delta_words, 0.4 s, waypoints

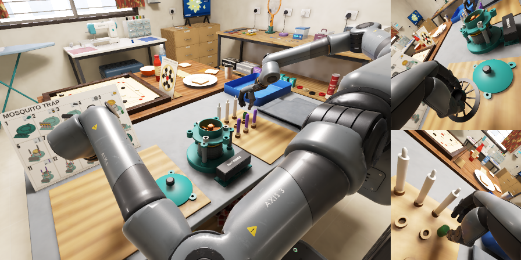R 243 514 983, 0 100 0, -59 0 81, 27, tips 17 25 124, 25 69 125, 6 68 125, -13 40 66. L -222 436 448, 0 100 0, -19 0 -98, 26, tips 16 -23 123, 25 -65 125, 6 -66 124, -14 -60 121. Base. Camera 598, -2 55 83, 100 4 0

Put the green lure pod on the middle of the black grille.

R down 17 tipaway 0 open 1t500500500i501501500m500500500r500501499 L right 70 up 29 away 63 cw 3 tipright 1 close 15t503486497i499509498m500504499r500500500 B500500500
